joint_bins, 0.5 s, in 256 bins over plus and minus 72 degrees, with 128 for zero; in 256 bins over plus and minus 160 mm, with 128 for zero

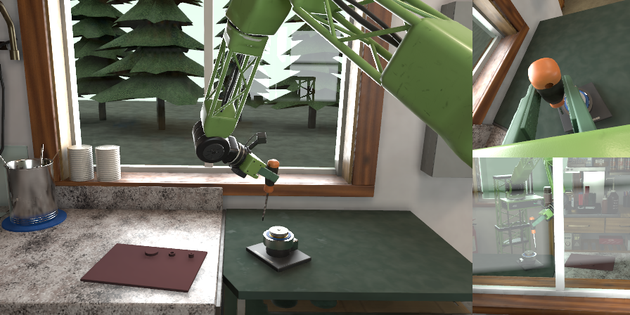R joints 2 54 96 -73 64 -22, 912 -234 260, -3 -86 -52, -97 15 -19, 33. Torso joints 885. Base. Camera 69 490 581, 79 -56 -24, -57 -82 1

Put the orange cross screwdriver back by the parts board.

122 133 118 145 132 178 0 128 128 128 128
